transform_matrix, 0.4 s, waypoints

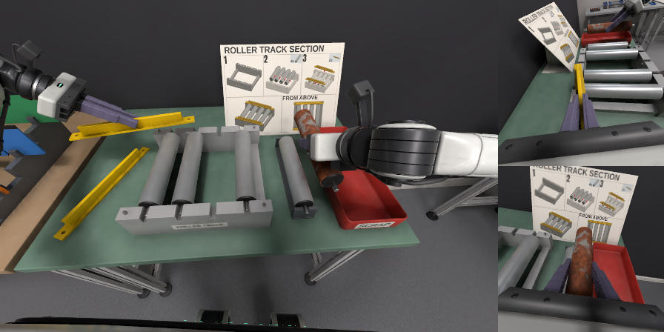R 515 -153 935, 77 8 -63, 10 -99 -1, 50. L 572 348 950, 22 -75 -63, -96 -29 1, 9. Base. Head 2 49. Camera 149 3 1252, 66 3 -75, 4 -100 0
right matrix: 0.628 0.104 0.771 0.515 0.061 -0.995 0.084 -0.153 0.776 -0.006 -0.631 0.935; gripper: 0.050
left matrix: 0.187 -0.956 0.224 0.572 -0.597 -0.292 -0.747 0.348 0.780 0.005 -0.626 0.950; gripper: 0.009
base: 0.000 0.000 0.000
head: 0.038 0.850

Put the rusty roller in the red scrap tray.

right matrix: 0.627 0.097 0.773 0.526 0.059 -0.995 0.077 -0.275 0.777 -0.003 -0.630 0.885; gripper: 0.040
left matrix: 0.186 -0.956 0.225 0.571 -0.598 -0.292 -0.746 0.348 0.780 0.004 -0.626 0.950; gripper: 0.000
